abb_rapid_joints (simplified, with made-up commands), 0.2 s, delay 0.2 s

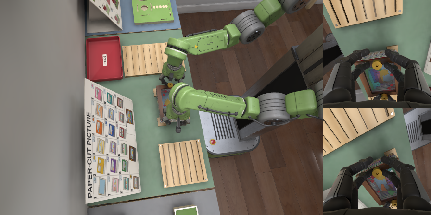R joints -16 -5 38 66 135 126 -5, 478 -85 78, -2 -1 -100, -91 41 1, 17, tips 18 -16 147, 18 17 147, -18 18 147, -18 -19 147. L joints -13 -1 31 71 135 127 -44, 490 101 78, 0 0 -100, 98 -21 0, 34, tips 18 25 146, 18 -25 146, -18 -25 147, -18 26 147. Torso joints 814. Base. Camera 624 349 941, -9 -34 -94, -99 13 5
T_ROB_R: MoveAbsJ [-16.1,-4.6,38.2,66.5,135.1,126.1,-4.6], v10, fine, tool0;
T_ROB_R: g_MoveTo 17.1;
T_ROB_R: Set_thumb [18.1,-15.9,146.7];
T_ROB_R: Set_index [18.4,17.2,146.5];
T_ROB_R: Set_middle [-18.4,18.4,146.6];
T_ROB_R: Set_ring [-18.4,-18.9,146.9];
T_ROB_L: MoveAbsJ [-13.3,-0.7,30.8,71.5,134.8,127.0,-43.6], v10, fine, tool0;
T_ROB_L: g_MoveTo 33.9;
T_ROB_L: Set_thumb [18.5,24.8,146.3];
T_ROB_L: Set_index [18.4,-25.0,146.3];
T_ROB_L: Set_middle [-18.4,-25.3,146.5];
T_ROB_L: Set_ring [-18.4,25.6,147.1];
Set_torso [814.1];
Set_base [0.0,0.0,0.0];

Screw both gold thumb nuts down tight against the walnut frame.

T_ROB_R: MoveAbsJ [-16.1,-4.4,38.0,66.4,135.2,126.1,-4.0], v10, fine, tool0;
T_ROB_R: g_MoveTo 0.0;
T_ROB_R: Set_thumb [18.1,-5.8,143.1];
T_ROB_R: Set_index [18.4,3.5,141.4];
T_ROB_R: Set_middle [-18.4,4.6,141.5];
T_ROB_R: Set_ring [-18.4,-4.1,141.6];
T_ROB_L: MoveAbsJ [-13.3,-0.7,30.8,71.4,134.8,127.0,-43.6], v10, fine, tool0;
T_ROB_L: g_MoveTo 34.1;
T_ROB_L: Set_thumb [18.4,24.1,146.7];
T_ROB_L: Set_index [18.4,-25.4,146.4];
T_ROB_L: Set_middle [-18.4,-25.4,146.4];
T_ROB_L: Set_ring [-18.4,26.1,146.6];
Set_base [-0.1,0.0,0.0];
